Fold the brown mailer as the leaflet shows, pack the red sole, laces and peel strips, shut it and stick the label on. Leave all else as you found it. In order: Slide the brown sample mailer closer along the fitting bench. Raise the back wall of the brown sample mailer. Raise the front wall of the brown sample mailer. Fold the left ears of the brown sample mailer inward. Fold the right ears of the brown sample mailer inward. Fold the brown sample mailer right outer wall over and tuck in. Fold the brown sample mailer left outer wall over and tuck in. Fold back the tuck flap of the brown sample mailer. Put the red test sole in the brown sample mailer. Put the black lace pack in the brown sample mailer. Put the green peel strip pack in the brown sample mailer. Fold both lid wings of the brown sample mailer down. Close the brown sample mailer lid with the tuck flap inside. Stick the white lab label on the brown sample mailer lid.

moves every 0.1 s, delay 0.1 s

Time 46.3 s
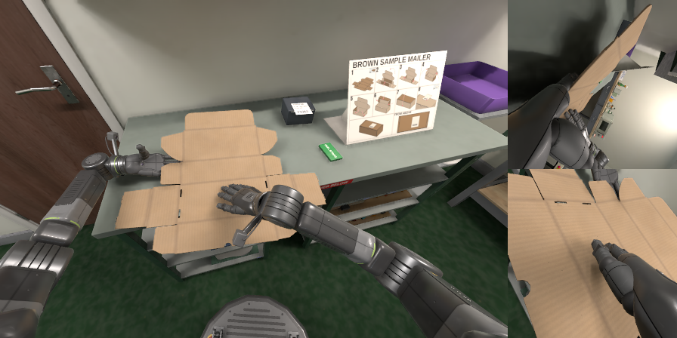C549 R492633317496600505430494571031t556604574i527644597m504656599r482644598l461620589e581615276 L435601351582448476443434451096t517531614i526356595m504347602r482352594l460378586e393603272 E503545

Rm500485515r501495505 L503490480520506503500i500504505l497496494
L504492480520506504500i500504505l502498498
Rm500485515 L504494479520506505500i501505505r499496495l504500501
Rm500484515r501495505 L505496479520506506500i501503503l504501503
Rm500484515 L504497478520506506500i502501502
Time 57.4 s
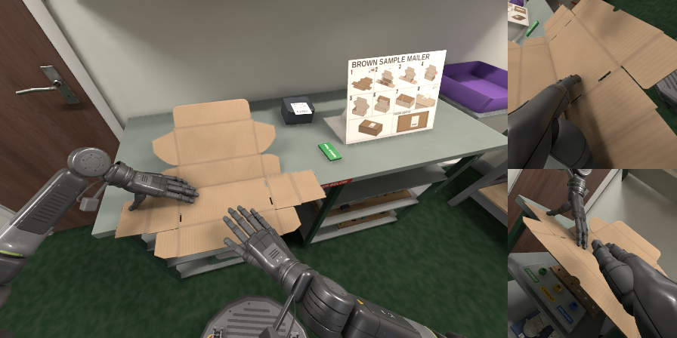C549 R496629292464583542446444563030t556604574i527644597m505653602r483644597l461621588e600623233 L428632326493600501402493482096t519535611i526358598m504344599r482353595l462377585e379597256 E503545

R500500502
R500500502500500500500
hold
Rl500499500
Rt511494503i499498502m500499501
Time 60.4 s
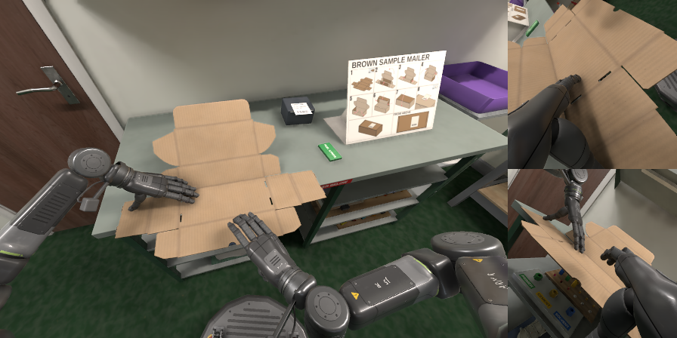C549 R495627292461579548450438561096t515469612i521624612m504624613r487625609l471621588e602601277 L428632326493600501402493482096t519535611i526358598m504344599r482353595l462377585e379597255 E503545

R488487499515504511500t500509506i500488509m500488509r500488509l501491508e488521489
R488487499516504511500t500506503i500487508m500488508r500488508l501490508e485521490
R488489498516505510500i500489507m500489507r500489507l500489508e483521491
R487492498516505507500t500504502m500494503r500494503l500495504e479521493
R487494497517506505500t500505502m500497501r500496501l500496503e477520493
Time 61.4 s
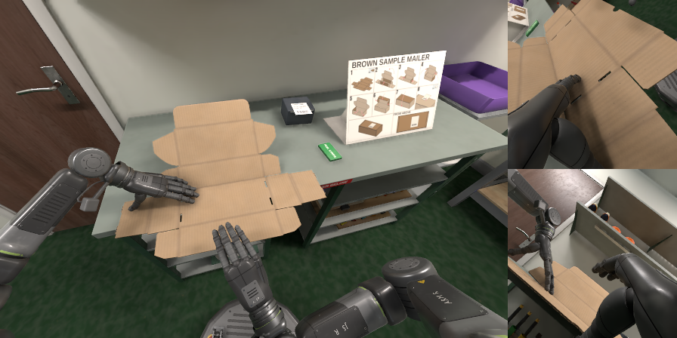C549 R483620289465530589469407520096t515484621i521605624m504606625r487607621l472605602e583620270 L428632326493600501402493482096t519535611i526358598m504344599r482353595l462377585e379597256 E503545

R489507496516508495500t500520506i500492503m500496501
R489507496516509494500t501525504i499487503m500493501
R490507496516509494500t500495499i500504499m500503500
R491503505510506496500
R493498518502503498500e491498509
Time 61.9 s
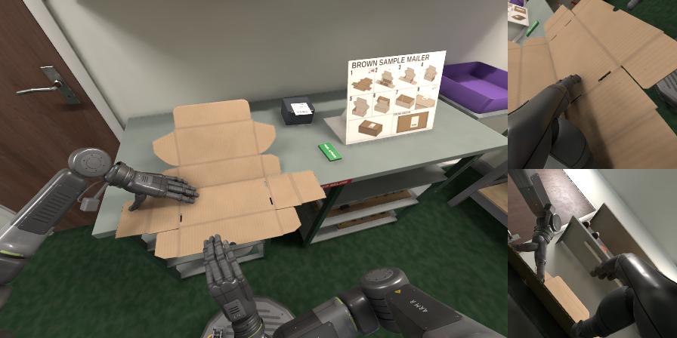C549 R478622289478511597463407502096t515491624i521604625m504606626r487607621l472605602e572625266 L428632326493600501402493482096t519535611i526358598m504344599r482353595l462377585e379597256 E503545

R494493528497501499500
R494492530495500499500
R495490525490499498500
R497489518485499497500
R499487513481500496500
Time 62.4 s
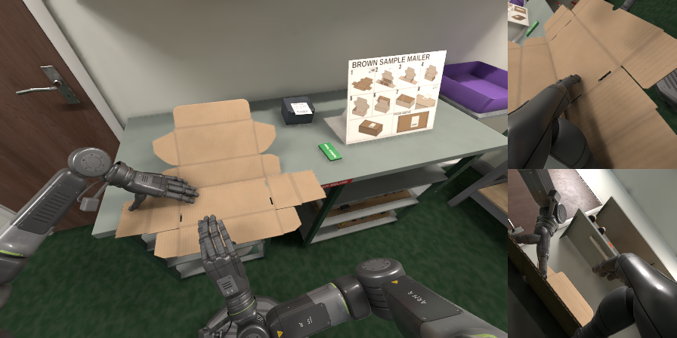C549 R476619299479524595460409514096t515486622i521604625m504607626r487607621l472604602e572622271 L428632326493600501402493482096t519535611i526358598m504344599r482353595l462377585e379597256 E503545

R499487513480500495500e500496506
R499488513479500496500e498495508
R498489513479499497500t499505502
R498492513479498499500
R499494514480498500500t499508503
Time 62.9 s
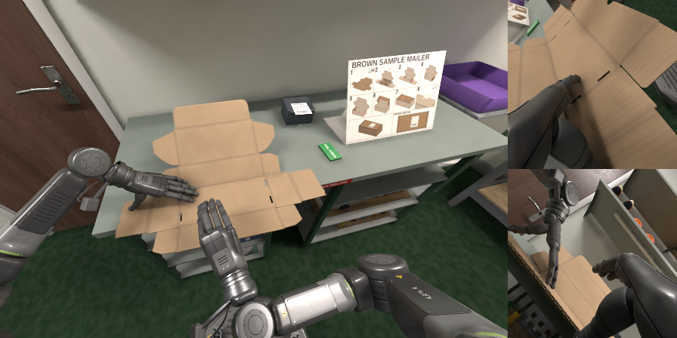C549 R475615304480556580455422544096t516483621i521604625m504607626r487607621l472604602e572620274 L428632326493600501402493481096t519535611i526357598m503344599r482353595l462377585e379597256 E503545

R499495515479498500500t498509503
R499495515479498500500t498510503e498491513
R499495515479497501500t498512504e498490515 Lt496495504i503499499m503504505r500500499
R499496515479498501500t499512504e499486518 Lt496494504i505498498m506507508
R499497516479498501500e498485519 Lt498493505i507498498m508509511
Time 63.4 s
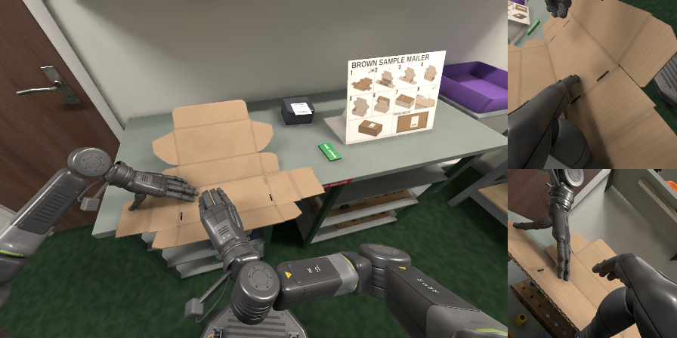C549 R474615308477580555453442566096t515486622i521604625m504607626r487607621l472604602e571616279 L428632326492600500402492480096t518534612i527356596m502343598r482354597l462377585e379597256 E503545

R499496517479498500500t500511503e498484518 Lt500492505m510511512r499497496
R497497519480499498500e492485518 Lt505493505i500500499m511511512r499496495
R496497522482500494500 Li497499499m511508509
R494498524483501491500
R494499525483501489500
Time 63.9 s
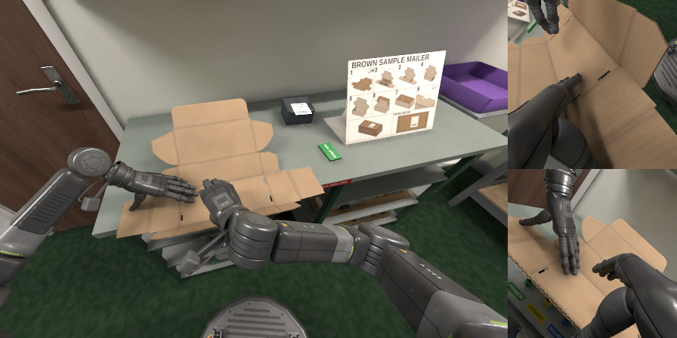C549 R473613315482595526449468580096t515487623i521604625m504607626r487607621l472604602e566609288 L427632326491600500402491480096t520533613i529355595m507343597r482351592l462377585e379597256 E503545

R493501526484501489500t499510503
R493503528484500489500
R493507530484500489500t500511503
R494510530484501490500e480477516
R496511519485501491500e487476516
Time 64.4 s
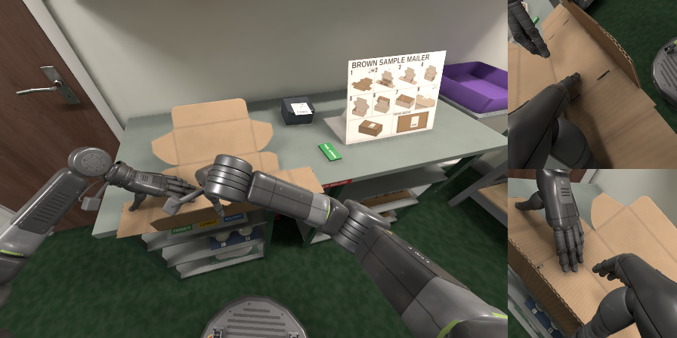C549 R470614325501600499445501584096t515492624i521604625m504607626r487607621l472604602e555599296 L428632326491600500402491480096t520533613i528354594m507342597r482351592l462377585e379597256 E503545

R500510504488501492500e495478513
R503510491490500493500t501503501e499482510
R504510487490501494500t501502501e501484508
R504509489490501494500t501500500e499484509
R503507493490501493500t500500499e496481509
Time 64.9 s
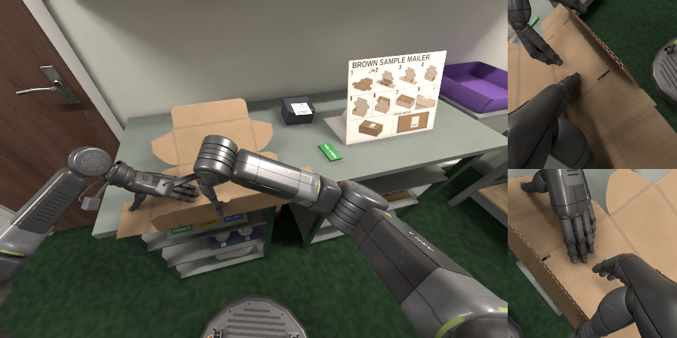C549 R471618321512597480447523582096t515492624i521604625m504607626r487607621l472604602e553589302 L428632326491600500402491480096t521533613i528354594m508342597r482351592l462377585e379597256 E503545

R501505497490500493500t500500499e493479509
R500504498490500493500t500501500e491478508
R499504499490501493500t501502501e491479507
R500503499490501493500e490480507
R500507500493501495500t501502501e493483505
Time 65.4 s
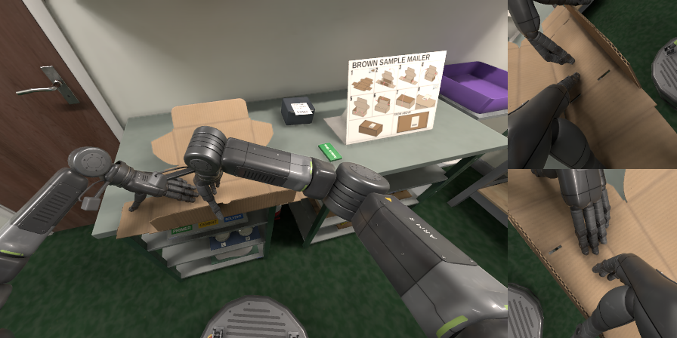C549 R471619318522591465450542576096t515489623i521604625m504607626r487607621l472604602e549579305 L428632326491600500402491480096t521533613i528354594m508342597r482351592l462377585e379597256 E503545

R501513501t500501501e498487504
R501513502499501499500e501492502
hold
R503511500t501504501
Rm501505501
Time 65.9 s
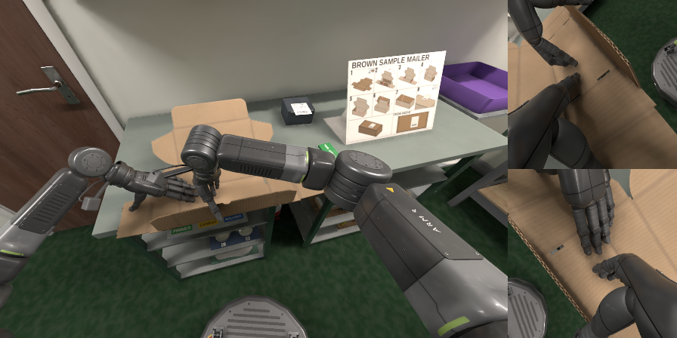C549 R470621319523590464451543576096t516487623i521604625m504603625r487607621l472604602e549575307 L427632326491600500402491480096t520532613i528354594m508342597r482351592l462377585e379597256 E503545

hold
Rm501507501
Rt499503501
Rm501509500
hold
Rm501510500
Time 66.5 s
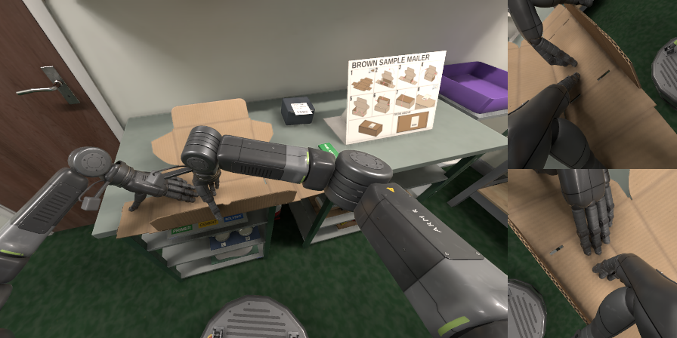C549 R470621319523591465451542576096t515488623i521604625m504603625r487607621l472604602e549575307 L427632326491600500402491480096t520532613i528354594m508342597r482351592l462377585e379597256 E503545

Rm501511500
hold
Rm501512499
Rm501513499
hold
Rm502514499
Rm502514498
Rm502515498
hold
Rm502516498
Rm502516497
Rt499503500m502517497
Rt499503501
Rm502518497
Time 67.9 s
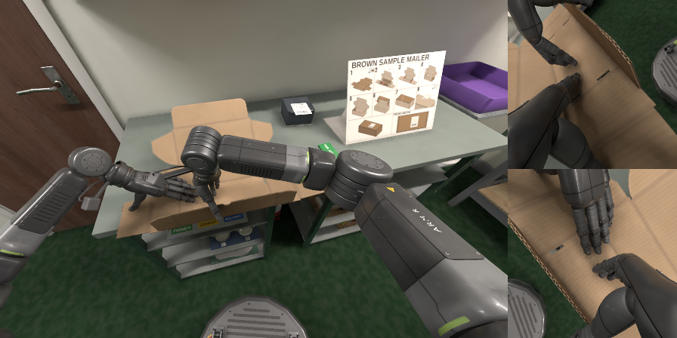C549 R470620319523591465451542576096t515490623i521604625m504604626r487607621l472604602e549575307 L427632327491600500402491480096t520532613i528354594m508342597r482351592l462377585e379597256 E503545

Rt500503501
Rm502519497
Rm502519496 L499505492498499500500
L495490481498493498500
L489479471500488495500
Rt499503500m502520495 L484478470503487491500t494501499i499500500m489497495r500502503e482486449
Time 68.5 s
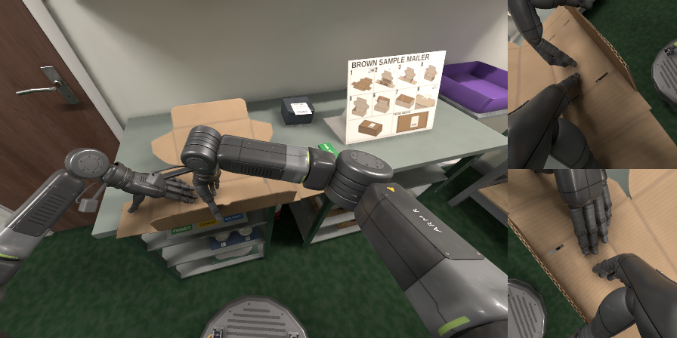C549 R470620319523591465451542576096t516490623i521604625m504604626r487607621l472604602e549575307 L426629322493600498404493474096t521528616i528354594m513349604r482351592l462377585e375593248 E503545

Rm502521495 L482483472504488487500t493504497m489495494e497505445
Rt499502500m502521495 L482490474501488486500t495504497m492497496e508519448
Rm502521495 L482492475498487485500t500502499m499501501e512519454
L487495478493487486500
Rm502522495 L492496481490488487500
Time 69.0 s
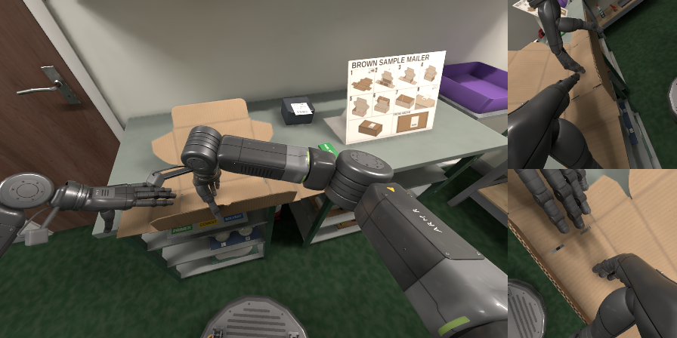C549 R470620319523591465451542576096t515491623i521604625m504605625r487607621l472604602e550575308 L419622308515599502412514454096t516531614i527354594m504346601r482353595l462377585e377598225 E503545

L496497485487490488500
L497498486486490488500
L497498487486490488500
Rm502523494 L498499486486490488500
L498499486486490488500
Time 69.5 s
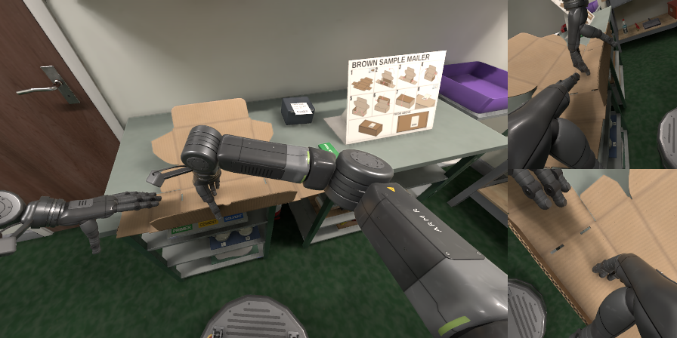C549 R470620319523591465451542576096t515491623i521604625m504605625r487607621l472604602e550575308 L417621300536593487426520436096t517530615i527354594m504346601r482353595l462377585e380600218 E503545

L498499486486490488500
L497498486486490488500
Rm502524494 L498499486486490488500
L498499486486490488500
L498499486486491488500
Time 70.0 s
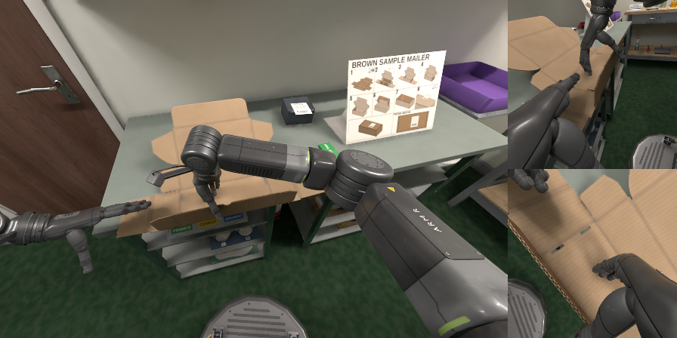C549 R470620319523591465451542576096t515491623i521604625m504605625r487607621l472604602e550575308 L417619291559577474444516419096t517530615i527354594m504346601r482353595l462377585e384602211 E503545

L499498485486491488500
L501498484485492489500
Rm502524493 L503496482484493490500
L506494481483495490500
Rt500501500m502525493 L509492479482496491500
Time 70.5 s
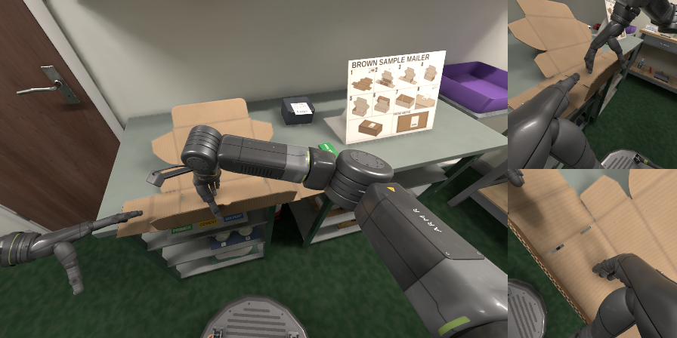C549 R470620319523591465451542576096t515491623i521604625m504605625r487607621l472604602e550575308 L418617283574559468456506410096t517530615i527354594m504346601r482353595l462377585e387602203 E503545

L512492478481498492500
L514491479480499492500
L519491485481499492500
L531493497482499493500e495491498
Rm503525493 L538494511485500495500
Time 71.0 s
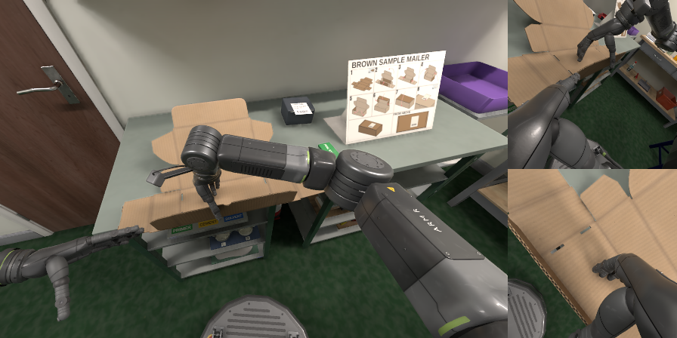C549 R470620319523591465451542576096t516492623i521604625m504605625r487607621l472604602e550575308 L427612273583533455459481411096t517530615i527354594m504346601r482353595l462377585e387597197 E503545

Rt499500500 L523495525490501498500
L502496534496502499500
Rt498501500 L493497540498504500500
Rm502525493 L499497540498505500500i500499498
Rt499498500 L513497536499503500500i500496495
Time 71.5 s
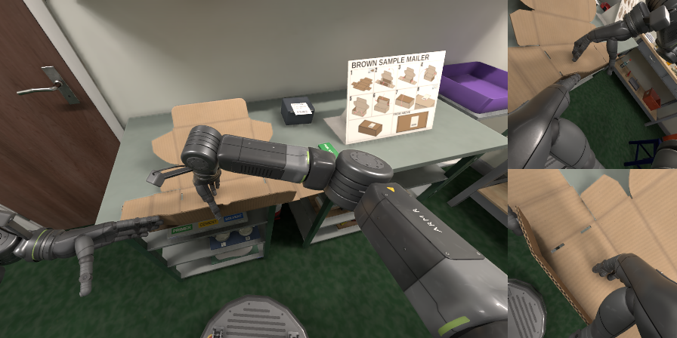C549 R470620319523591465451542577096t515492623i521604625m504607625r487607621l472604602e550575308 L431610285581527448454474415096t517530615i527356597m504347602r482353595l462377585e378596215 E503545

Rt500496500 L517497530i499496495m501499500
Rm502523494 L496497524498498498500i499497496m502499500
Rt500498500 L468497521496496497500i500501501m503499499
Rt500501500m502522494 L453497522493494495500m503499499
Rm502521494 L456497522493495495500m501496494e493491515
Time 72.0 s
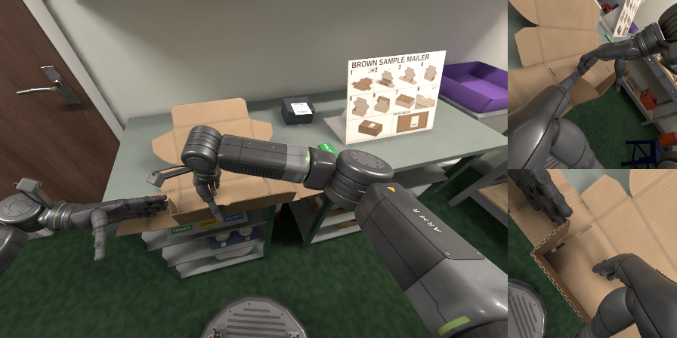C549 R470620319523591465451542576096t515485622i521604625m504608625r487607621l472604602e550575308 L427609297583522448454472416096t517530615i526354594m506347603r482353595l462377585e375594225 E503545

Rt500504501 L473498515495497496500m499496494
Rt500506502 L489499507m498497496
Rt500508503m502520495
Rt500509504
Rt500509503 L501500502
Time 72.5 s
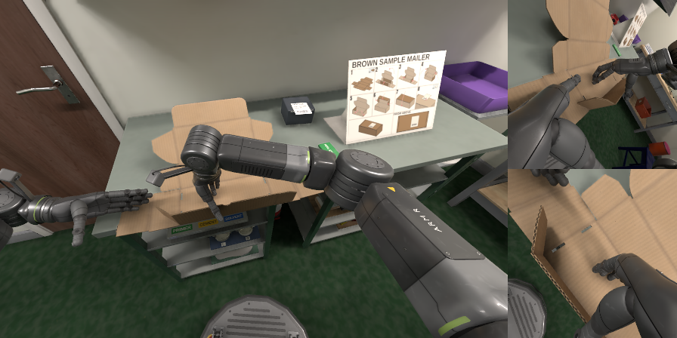C549 R470620319523591464451542576096t515484621i521604625m504608625r487607621l472604602e550575308 L418607302585515450456469416096t517530615i527356597m505345600r482353595l462377585e373592228 E503545

Rt500509503
Rm502519496 L500500505498499500500
L495499515493498496500
L490497526487498493500
Rt499503501m502518496 L488497532484498490500
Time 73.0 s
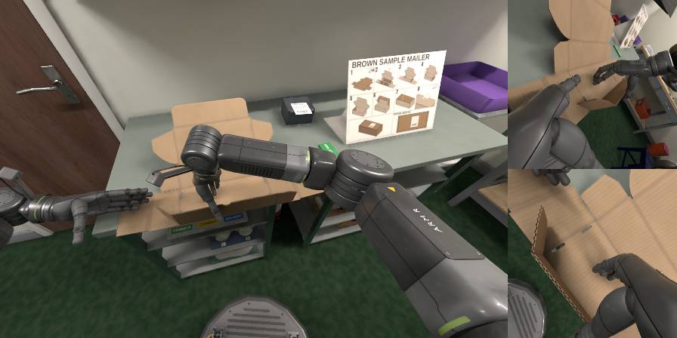C549 R470620319523591465451542577096t516490624i521604625m504608625r487607621l472604602e550575308 L417607305587510451457466417096t517530615i527356597m505345600r482353595l462377585e373592234 E503545

L488496534483497490500
L490497533484497490500
Rt500504501m502518495 L490496532484497490500
L490496532483497490500
L490496532483496491500
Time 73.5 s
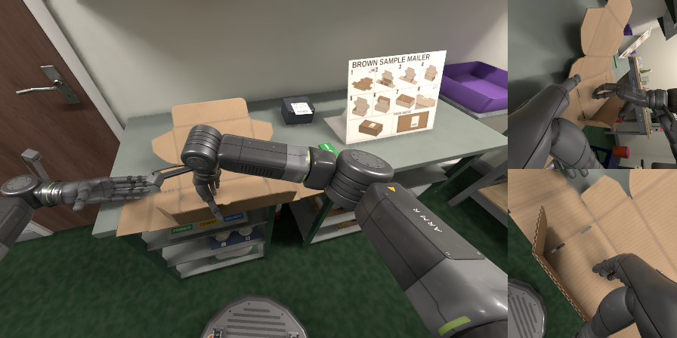C549 R470620319523591465451542576096t515488623i521604625m504607625r487607621l472604602e550574307 L411604320588481456453452426096t517530615i527356597m505344600r482353595l462377585e377595250 E503545

L490496532484497491500
Rm502518496 L492497531484497490500
L501497532485497491500
L514497530487497492500
L533498525492498495500
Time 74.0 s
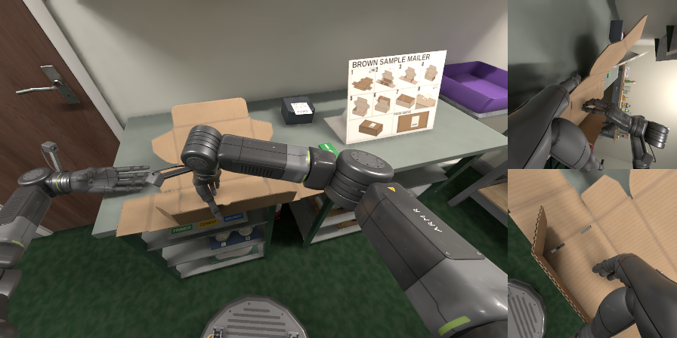C549 R470620319523591465451542576096t515489623i521604625m504607625r487607621l472604602e550575307 L409601336584456469447441439096t517530615i527356597m505344600r482353595l462377585e383598264 E503545

L547499519
L554500515499500500500
L551500512501500501500e509509501
L536498500506502504500i501496495e502503497
Rm502517496 L519497488512504508500
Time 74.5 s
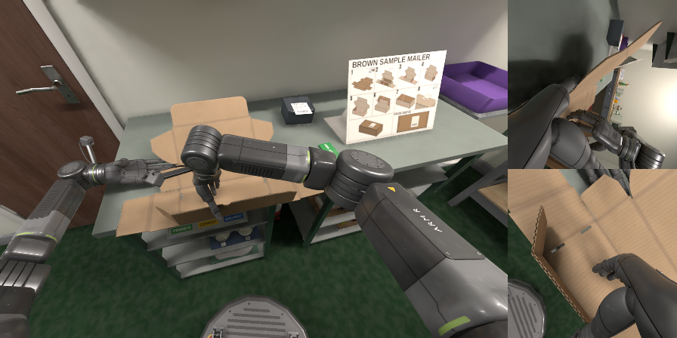C549 R470620319523591465451542576096t515489623i521604625m504607625r487607621l472604602e550575307 L429601343584454470446441440096t517530615i527356596m505344600r482353595l462377585e388603265 E503545

L509497480516505510500i501496495
Rt499504500 L506498479517504510500i501497495l499501501
L506500479517504510500i500497495m500499499l499502503
L507504479517503509500i500499499l499503505
Rt499503501m501518497 L507506479517503509500i499505506l498503505
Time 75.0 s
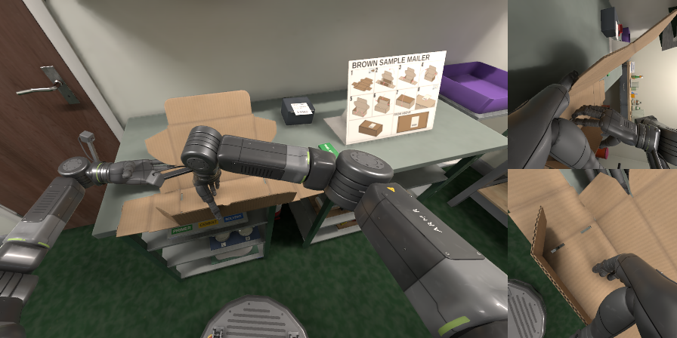C549 R470620319523591465451542576096t515491623i521604625m504606625r487607621l472604602e550575307 L434601333587478455451450429096t517530615i528350588m505344599r482353595l462376584e383601258 E503545

Rt499503501 L507507480517502508500i498509512l498504505
Rt499502501 L507509481517502508500i498509511m500501500l497502502
Rt499502500 L507512482517501506500i498509510m500501501l496498496
Rt499501500 L506514483518501505500i499508508m500502502l497498496
L505515483518501504500i500504504m500502502l499497496
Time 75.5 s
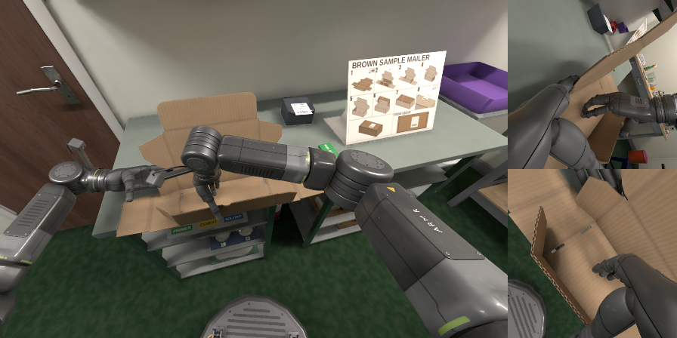C549 R470620319523591465451542577096t515491623i521604625m504606625r487607621l472604602e550575307 L437607324587505451455468417096t517530615i526360601m505345599r482353595l460377585e381602248 E503545

Rt500502500 L505516484518501504500i501499499l501497496
Rt500501500 L506516486517499503500i501494494l502496495
L509513491512494501500i500491490l503497495e502507476
L511509497507489499500i498492489l502497495e503507474
Rt499498500i500499500m501509498r500498500l500499501 L513506500504486499500i497496494r500500499l499497496
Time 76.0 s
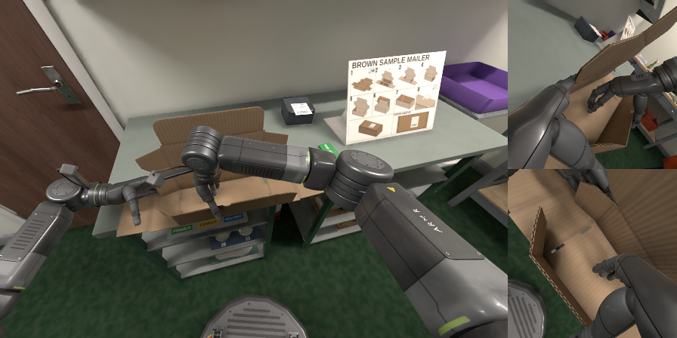C549 R470620319523591465451542577096t516491623i521604625m504606625r487607621l472604602e550575307 L439614318589522459460490409096t517530615i528353593m505347602r482353595l463373580e382605237 E503545

Rt499501501i500497501m500501500r500493500l500495503 L514505501503485498500i496496494r500498497l496498496
Rt499504501i500496501m500498500 L514506500502485498500i497497495l493499496
L513505500502487498500i499498497r500496494l498503504
Rt500505501i500501500 L509503500501491499500i502502502l501505508
Rt500501500i500504499 Li504505507r500496494l503504507
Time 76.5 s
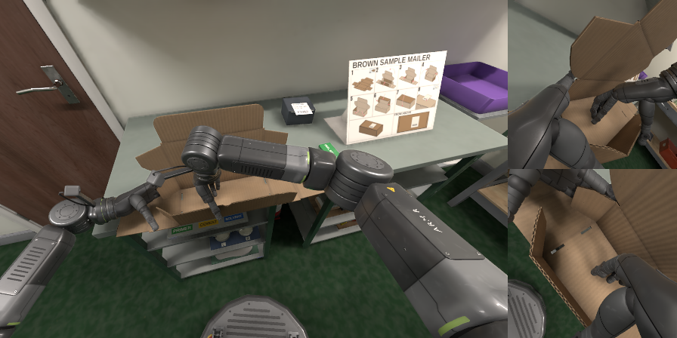C549 R470621319523591464451542576095t515491623i521597627m503605624r488600621l472600605e550575307 L446616319596522483484497401096t517530615i525349586m505347602r482351593l459374580e386609226 E503545

Rt500498499m501500501 Li505509512l503503504
Rt499497499i500504499m501501501 L502501501i505510511m499501502l501500500
Rt499497499 Li503510511m499500501r500501502l500497496
Ri500502499 Li499509509r500503504l500497496
Li495503505r500503504l499497496
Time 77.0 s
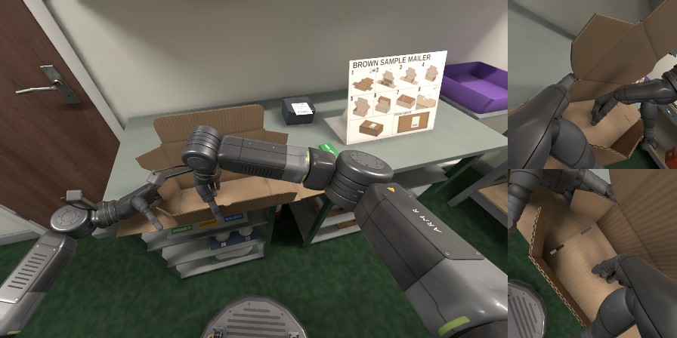C549 R470621319523591464451542576096t516486622i521602625m504604624r488600621l472600605e550575307 L446616319596522485485497401096t517530615i531358598m504347602r482350591l461375583e386609225 E503545

Li492503505m501500500r500504504l499498496
Li490504505r500503504l499500500
Li491503503l500501501
L502501500499502499500t499492503i496528521m500531517r505526519l511513515
L499501502t498496500i498527519m499530514r505523516l510507509
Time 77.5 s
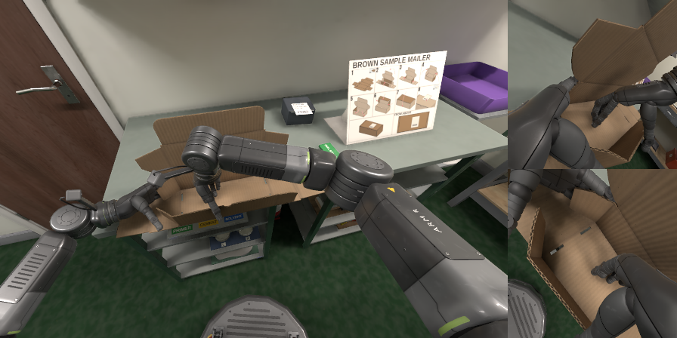C549 R470621319523591464451542576096t516485621i521599626m504603624r488600621l472600605e550575307 L446615319596522485485497401096t517530615i521358599m505347603r482355597l461374582e386609225 E503545

Rm500503501 L497501504499501498500t501503496i499526515m499521504r504511506l507502502
L496501504499501498500t499510490i499509502m500502492r502497495l501495494
Rt500501501 L495501504500501498500i499506499m500496491r501496494l499494493
L492500506500501498500i499503498m500496495r500497495
L495500505500498497500i499501499
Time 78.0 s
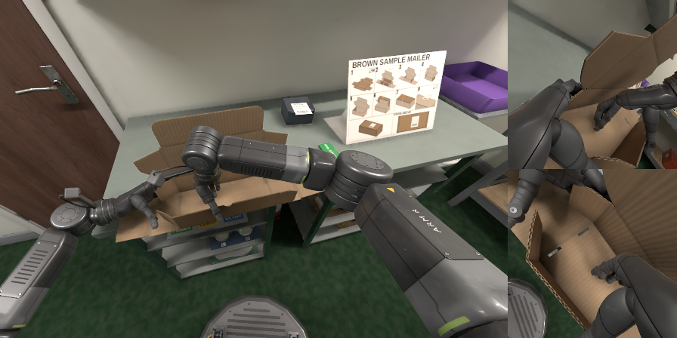C549 R470621319523590464451543576096t515483621i521599626m505600625r488600621l472600605e550575307 L443616321597519484484498401096t515535607i521379611m504370608r488370606l470376585e387611228 E503545

L502500503500492496500i500499499m500499501r500499499
L509500499501487495500i500498500m500500501
L512500497501485494500i500498499
L512500498501485493500i501497499
L512501499501484493500
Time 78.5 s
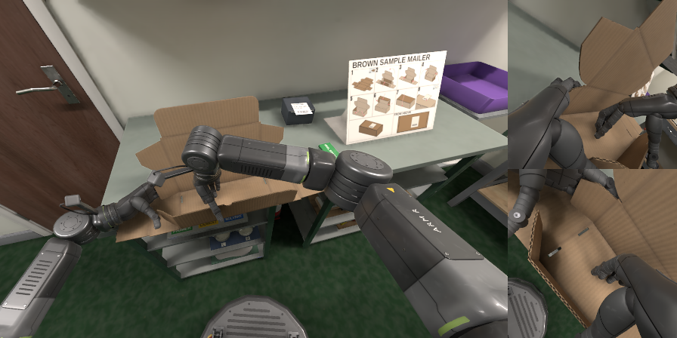C549 R470621319523590463451543575096t515484621i521599626m505600625r488600621l472600605e550575307 L445615322599512500500500400096t515536606i520374608m504370608r487369605l469375583e393615220 E503545

L512502500501484492500i501498500
L512502500501485492500
L511503500500487493500i500499500
L507505500
L505507501
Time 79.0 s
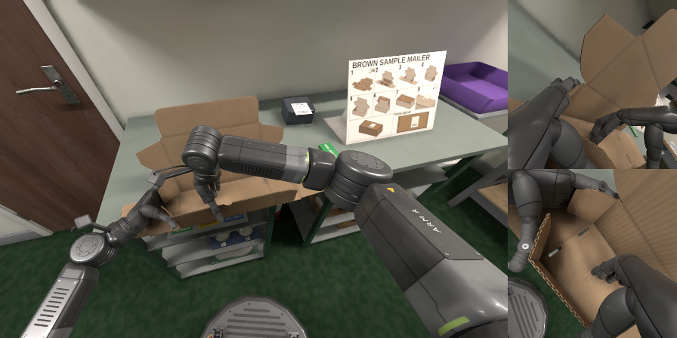C549 R470621319523590464451543575096t515484621i521599626m504600625r488600621l472600605e550575307 L449616323597501523523501403096t515537606i521370607m504370608r488369605l469375583e404620211 E503545

L504509501i500501501
L504510501
hold
hold
Lt498499501i499502502
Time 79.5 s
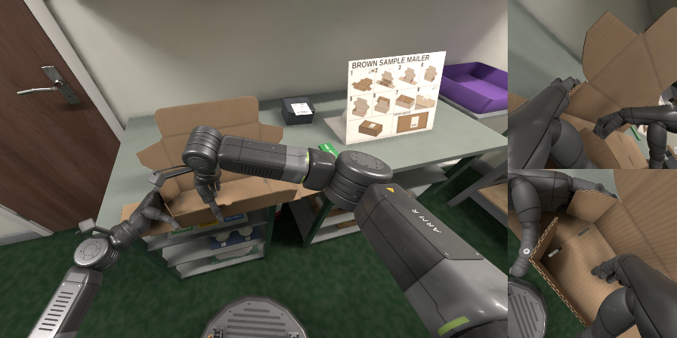C549 R470621319523590464451543576096t515484622i521599626m504600625r488600621l472600605e550575308 L449617323597503523523501403096t517537606i522369606m504370608r488369605l469375583e403620211 E503545

Li499503502
Lt501498504
Lt506490510
Lt507481514
Lt507476514
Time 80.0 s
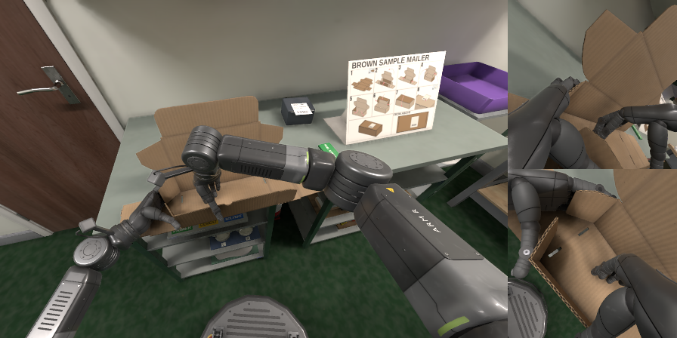C549 R470621319523590464451543576096t515484622i521599626m504600625r488600621l472600605e550575308 L449617323597503523523502403096t518534611i521369606m504370608r488369605l470375583e403620211 E503545

Lt507471514
Lt507467513
Rt500506502i500504499m500502501r500503501l500502499 Lt507466511
Rt500502501i501507498m501507501r500507501l500505497 Lt506471508
Rm502507501
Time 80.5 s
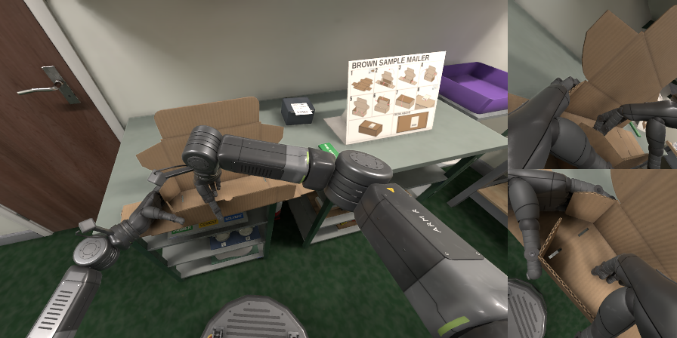C549 R470621320523591464451543576096t515488623i520600626m503602624r487602622l472600605e550575308 L450617322598503521521503402096t520520620i521368606m504370608r488369605l470375583e404620212 E503545

Ri501506498m502508501
Ri500504499m503508501
Rm503509501
Ri499500500m503510501
Ri500499500m503511500
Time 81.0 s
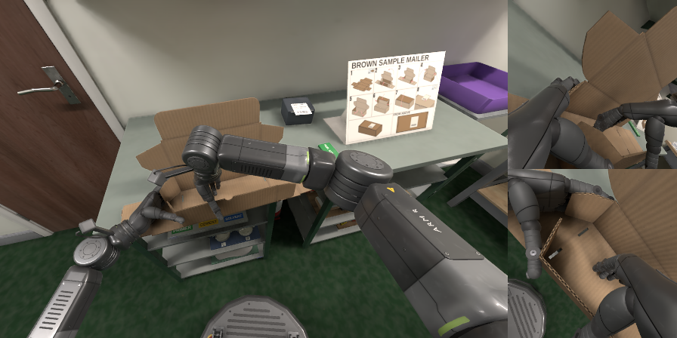C549 R470621320523591465451542577096t515488623i521607624m503602625r487607622l472602603e550575308 L450617323598503521521504402096t521520619i521368606m504370608r488369605l470375583e404621212 E503545

R503509498t500496498i500503498m504516497r500504497l500504498
R503505496t500490494i500509494m504521493r500507495l500508495e500498501
R503501495t500486492i500514492m505527488r500511493l500512491e500494502
R502498495t499483489i500518487m505533479r500518487l499514488
R502494496t499485488i500513490m504529476l498514487
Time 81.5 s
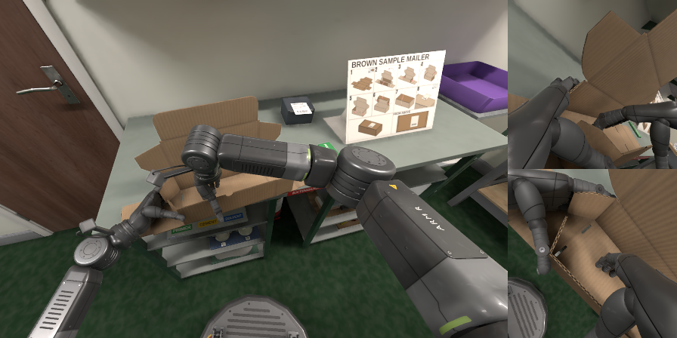C549 R471619317524590463452544576096t515471614i521622613m507634610r487622612l472614595e550573308 L450617323597503523523504403096t523511623i521368605m504369608r488369604l470375583e404621211 E503545

R502487497t500490491i500510491m500513485 Lt515487502m500502501
R502482498m497495500r500506495 Lt515493501i500505503r500501501l499500500
R502481499t501498498m497489508l499504495 Lt513496500
R506481500502499502500m497490507 Lt506499500i500504503
R516480501507496506500 Lt501500501i501502502m501501501
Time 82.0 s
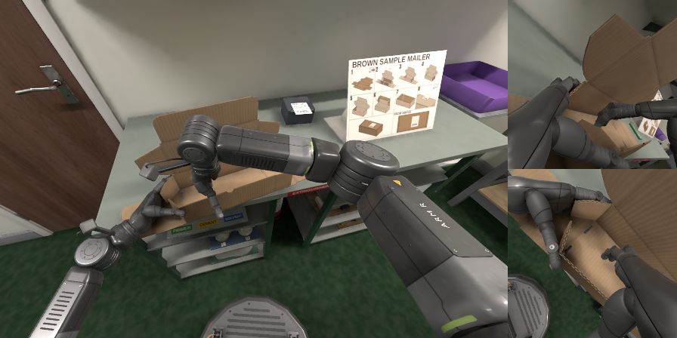C549 R473611316523590464450543575096t515464606i521629607m504631607r487631605l470624585e551569308 L450617323597503523523503403096t534511622i521370606m504369608r488369605l469375583e404621210 E503545

R525479502512493510500 Lt498500501
R529478503514492511500
R529478503515492511500m500500501
R529479502514492511500
R531481502514491512500
